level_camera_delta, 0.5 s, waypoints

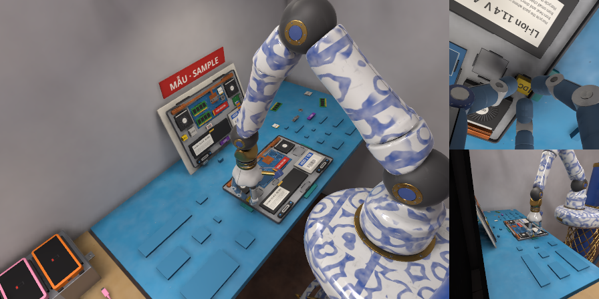R -7 743 591, -1 100 0, -68 0 -73, 17, tips 0 -16 146, 14 8 146, -14 8 146. Base. Camera 775, -8 67 74, 99 12 0

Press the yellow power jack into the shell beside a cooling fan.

R499497498500499500492t500505500i495498500m504497500 B500500500
